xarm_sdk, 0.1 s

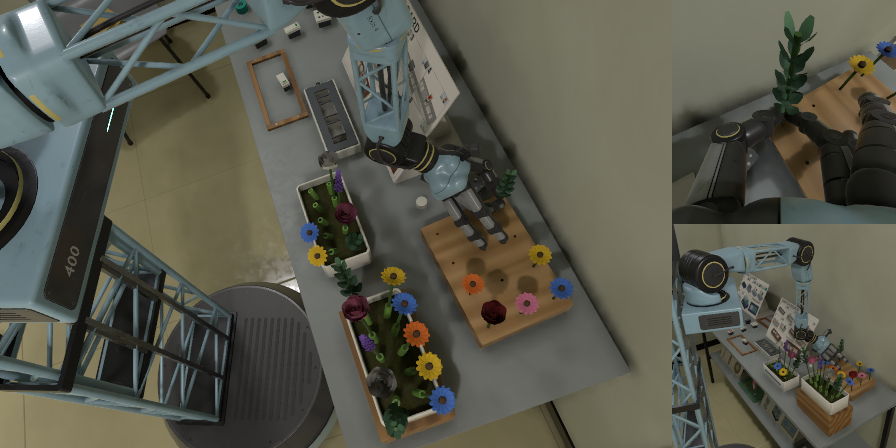R 733 266 93, 78 -19 -59, -21 -98 4, 0, tips 0 -13 176, 30 103 173, 0 10 178, -30 101 174. Camera 568 -251 1094, -16 42 -90, 99 4 -16
arm.set_servo_cartesian([733.4, 265.7, 93.3, 176.5, -53.7, -9.2])
arm.set_gripper_position(0)
arm.move_thumb(0.0, -12.8, 176.0)
arm.move_index(30.3, 103.0, 172.7)
arm.move_middle(0.0, 10.3, 178.2)
arm.move_ring(-30.3, 100.8, 173.8)

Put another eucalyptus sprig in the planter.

arm.set_servo_cartesian([733.7, 264.8, 127.1, 176.5, -53.8, -9.3])
arm.move_thumb(0.0, -8.1, 174.3)
arm.move_index(30.3, 102.4, 173.0)
arm.move_middle(0.0, 1.9, 175.5)
arm.move_ring(-30.3, 100.3, 174.1)
